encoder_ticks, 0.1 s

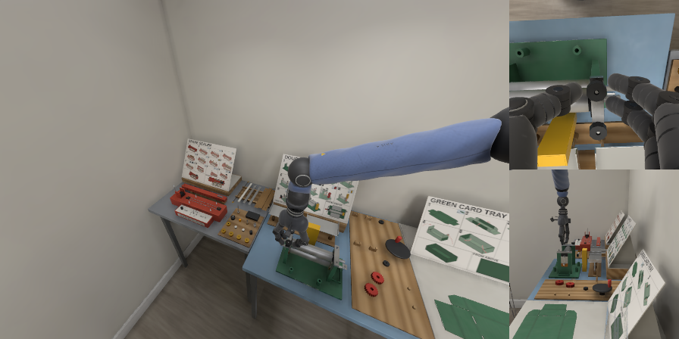R joints 103 11 -114 116 -66 3 108, 584 79 176, -1 0 -100, 9 100 0, 29, tips 0 -26 176, 15 25 178, -15 26 178. Torso joints 795. Base. Camera 138 34 829, 75 35 -56, 42 -91 0
3220,2173,755,3366,1302,2079,3277,29,0,-26,176,15,25,178,-15,26,178,795,0,0,2048

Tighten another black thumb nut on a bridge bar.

3239,2164,732,3366,1327,2089,2998,28,0,-26,177,15,25,179,-15,24,178,795,0,0,2048
